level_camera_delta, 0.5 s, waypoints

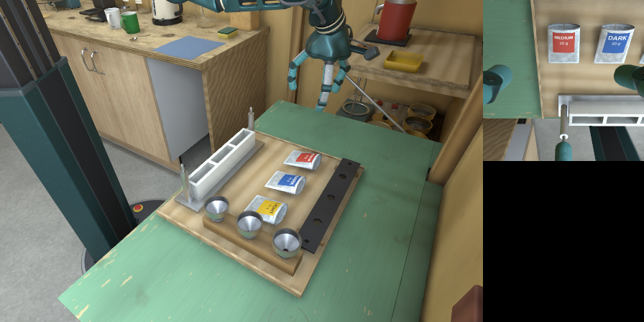R 170 325 636, -8 99 6, -89 -5 -46, 103, tips 0 -60 152, 52 30 153, -52 30 153. Base. Camera 560, -2 64 76, 100 3 0

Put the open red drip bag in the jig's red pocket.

R500627500500500500501t500499500i500500500m500500500 B500500500
